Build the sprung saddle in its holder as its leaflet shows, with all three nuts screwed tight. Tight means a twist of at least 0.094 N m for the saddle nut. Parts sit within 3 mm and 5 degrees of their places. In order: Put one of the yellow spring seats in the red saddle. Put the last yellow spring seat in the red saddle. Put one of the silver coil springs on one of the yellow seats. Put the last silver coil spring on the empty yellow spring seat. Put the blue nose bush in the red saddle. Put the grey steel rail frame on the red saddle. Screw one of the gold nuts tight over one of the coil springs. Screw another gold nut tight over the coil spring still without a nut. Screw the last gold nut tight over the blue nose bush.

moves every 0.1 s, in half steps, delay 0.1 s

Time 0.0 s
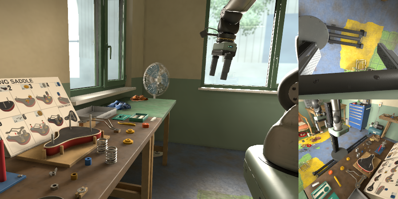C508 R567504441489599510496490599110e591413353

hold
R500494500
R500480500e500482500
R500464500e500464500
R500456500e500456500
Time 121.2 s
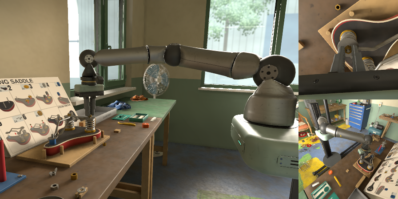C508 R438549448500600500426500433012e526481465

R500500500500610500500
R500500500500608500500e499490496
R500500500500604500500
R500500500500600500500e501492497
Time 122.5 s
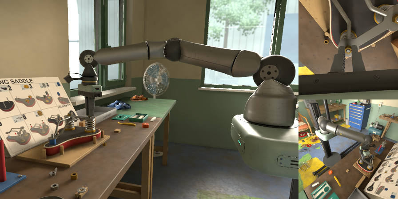C508 R438549448500600500426500567021e526476463

hold
R500500500500492500500
R500498500500454500500e502512506
R500498500500412500500
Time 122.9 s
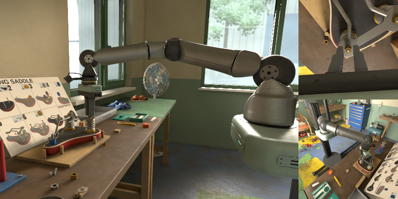C508 R438549448500600500424500565018e526476463

R500500500500394500500
R499498498500392500500e501512504
R500500500500392500500
R501502502500392500500e502512506
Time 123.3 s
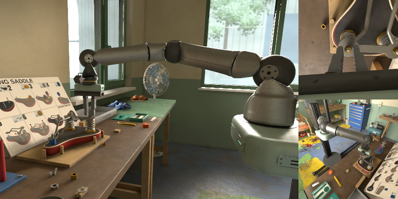C508 R438548448500600500400500498018e526479464

R500500500500390500500
R500500500500390500500e501514504
R500500500500390500500
R500500500500392500500e501514504
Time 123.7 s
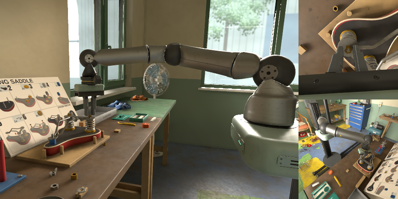C508 R438548448500600500434500425018e526481465

R500500500500392500500
R500502500500390500500e499512503
R500500500500390500500
R500500500500392500500e498510501
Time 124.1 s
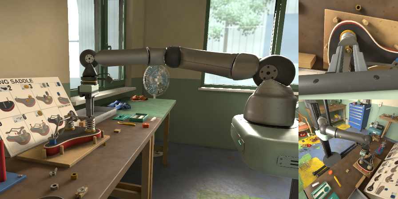C508 R438548448500600500511500401018e527484466

R500500500500392500500
R500500500500390500500e498510501
R500498500501390502500
R500500500501390502500e499508503
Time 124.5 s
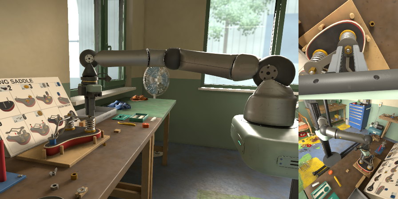C508 R438548448500600499581499441018e526486466

R500500500500390500500
R500502500500392500500e498508501
R500500500500392500500
R500500500500392500500e500506500
